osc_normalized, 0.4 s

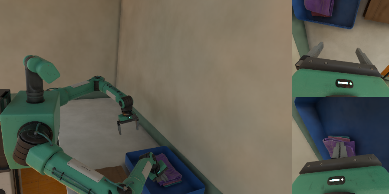R 731 -152 62, 64 10 -76, -75 -10 -65, 3. L 570 157 220, 17 2 -99, -98 -13 -17, 110. Base. Camera 248 -1048 889, 31 90 -32, 95 -29 11

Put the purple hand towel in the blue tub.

[-0.052, 0.001, 0.042, -0.019, 0.058, 0.000, 0.96, 0.000, 0.000, 0.000, 0.000, 0.000, 0.000, -1.00, 0.000, 0.000, 0.000]
